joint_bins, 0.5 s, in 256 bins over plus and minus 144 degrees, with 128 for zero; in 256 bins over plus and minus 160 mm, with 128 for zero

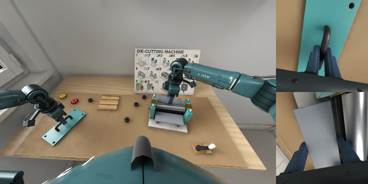R joints 78 33 -88 81 -94 87 -33, 505 -164 87, -11 2 -99, -98 14 11, 57. L joints 97 79 -123 109 -98 66 7, 370 406 48, 0 1 -100, 42 91 1, 11. Torso joints 458. Base. Camera 111 3 539, 71 2 -71, 3 -100 0

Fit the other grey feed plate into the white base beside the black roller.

127 128 128 127 127 127 128 109 128 128 128 128 128 128 128 0 128 128 128 128
